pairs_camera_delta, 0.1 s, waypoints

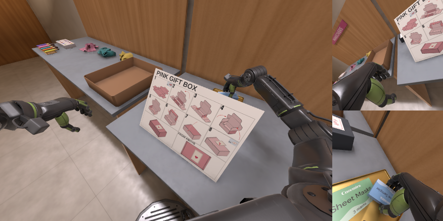R 372 -96 726, 0 69 72, 5 -72 69, 50, tips 16 14 124, 21 79 125, 4 79 125, -12 79 122, -27 75 109. L -308 38 438, 5 56 83, -27 81 -52, 50, tips 15 -14 124, 21 -79 126, 4 -80 125, -12 -79 121, -28 -82 109. Base. Camera 1357, 0 -70 -71

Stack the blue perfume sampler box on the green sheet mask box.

R: position x=-10 y=+2 z=-2 rotation rx=-0.1 ry=-6.3 rz=-6.4 grip=-14 thumb thumb_x=+0 thumb_y=+15 thumb_z=-2 index index_x=+0 index_y=-9 index_z=-1 middle middle_x=+0 middle_y=-4 middle_z=-1 ring ring_x=+0 ring_y=-2 ring_z=+0 little little_x=+0 little_y=+0 little_z=+0 | L: position x=-1 y=+0 z=+1 rotation rx=+0.0 ry=-0.1 rz=+0.1 grip=+1 thumb thumb_x=+0 thumb_y=-1 thumb_z=+0 index index_x=+0 index_y=+0 index_z=+0 middle middle_x=+0 middle_y=+0 middle_z=+0 ring ring_x=+0 ring_y=+0 ring_z=+0 little little_x=+0 little_y=+0 little_z=+0 | base forward=+0 left=+0 turn_left=+0.0
